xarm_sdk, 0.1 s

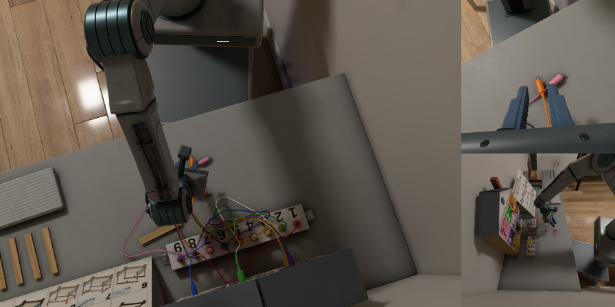R 497 52 85, -53 5 -84, 11 99 -1, 23. Camera 726 166 1309, -21 -1 -98, -3 100 -1
arm.set_servo_cartesian([497.1, 52.4, 85.4, -179.6, -32.5, 173.5])
arm.set_gripper_position(176)

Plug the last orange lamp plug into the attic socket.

arm.set_servo_cartesian([492.1, 53.0, 71.0, -180.2, -28.1, 176.7])
arm.set_gripper_position(150)
